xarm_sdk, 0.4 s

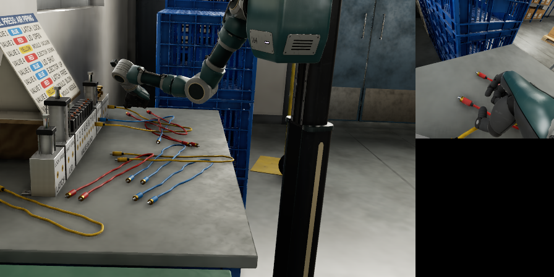R 307 -673 41, 14 -39 -91, -95 -31 -1, 12, tips 17 28 107, 17 66 108, 6 44 74, -10 40 66, -21 39 59. Base. Camera 758 1225 492, -37 -89 -28, -93 37 5
arm.set_servo_cartesian([306.9, -672.9, 41.3, -179.2, -24.7, -72.0])
arm.set_gripper_position(108)
arm.move_thumb(17.2, 27.8, 106.6)
arm.move_index(17.3, 66.2, 107.7)
arm.move_middle(6.1, 43.7, 73.7)
arm.move_ring(-10.0, 40.3, 65.7)
arm.move_little(-21.2, 38.7, 59.3)
base.move(0.0, 0.0, 0.0)

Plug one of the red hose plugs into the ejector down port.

arm.set_servo_cartesian([305.3, -675.3, 36.3, -179.6, -25.0, -72.3])
arm.set_gripper_position(107)
arm.move_thumb(16.7, 27.3, 106.8)
arm.move_index(17.2, 65.9, 107.6)
arm.move_middle(5.8, 43.5, 73.5)
arm.move_ring(-10.1, 39.8, 66.1)
arm.move_little(-20.8, 38.8, 59.3)
